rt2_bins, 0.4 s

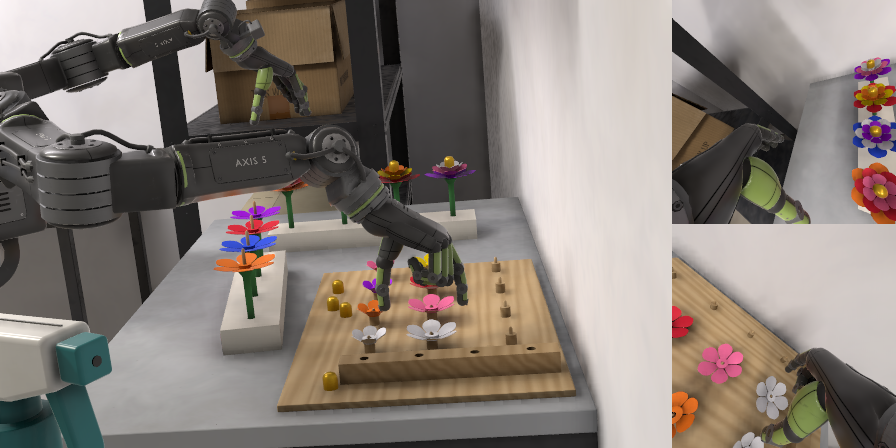R 383 -659 76, 0 0 -100, 76 -65 0, 57, tips 15 -3 124, 15 96 125, 7 43 74, -10 40 66, -22 39 59. L 646 36 235, 0 0 -100, -100 0 0, 96, tips 15 12 123, 21 -106 124, 4 -106 125, -13 -107 122, -28 -104 102. Base. Camera -398 -1589 482, 56 79 -24, 80 -59 -10

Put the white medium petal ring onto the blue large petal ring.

0 130 124 127 128 128 125 102 128 128 128 128 128 128 128 128 128 128 128 128 128 128 128 128 128 128 128 128 128 0 128 128 128 128 128 128 128 128 128 128 128 128 128 128 128 128 128 128
